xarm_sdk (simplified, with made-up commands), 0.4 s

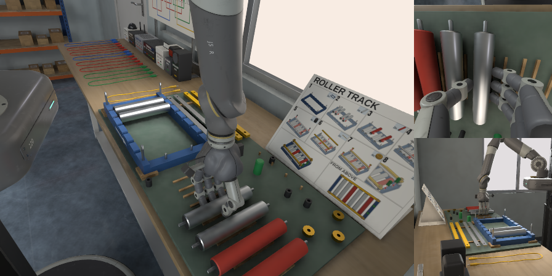R 508 2 864, 4 -13 -99, -34 93 -14, 36, tips 0 -33 176, 30 26 178, 0 27 178, -30 26 178. Base. Camera 341 -391 1363, 24 78 -58, 97 -24 8
arm.set_servo_cartesian([508.5, 1.6, 863.8, -172.2, -0.1, -160.1])
arm.set_gripper_position(202)
arm.move_thumb(0.0, -32.5, 176.0)
arm.move_index(30.3, 25.9, 178.4)
arm.move_middle(0.0, 26.9, 178.5)
arm.move_ring(-30.3, 25.6, 178.2)
base.move(0.0, 0.0, 0.0)

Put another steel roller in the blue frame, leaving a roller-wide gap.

arm.set_servo_cartesian([508.6, 1.4, 863.4, -172.2, -0.1, -160.1])
arm.set_gripper_position(96)
arm.move_thumb(0.0, -6.9, 167.2)
arm.move_index(30.3, 15.0, 174.4)
arm.move_middle(0.0, 15.0, 173.9)
arm.move_ring(-30.3, 15.0, 173.9)
base.move(0.2, 0.0, 0.0)
